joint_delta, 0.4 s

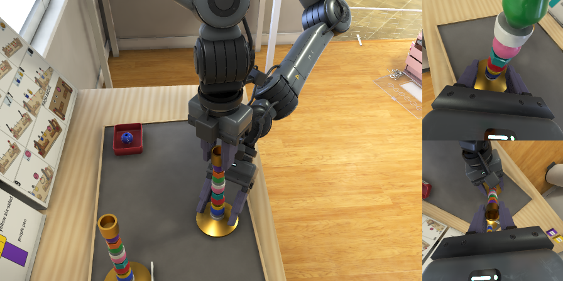R joints 114 10 -128 87 -58 25 -136, 537 -81 209, 0 0 -100, 85 52 0, 29. L joints 39 22 -72 86 -15 -26 -128, 540 -84 36, 51 -62 -60, -77 -64 0, 61. Torso joints 529. Base. Camera 973 -292 738, -64 29 -71, 41 91 0

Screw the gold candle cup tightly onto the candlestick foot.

R444530591483409444957471 L498499497495495495501499 B500500500
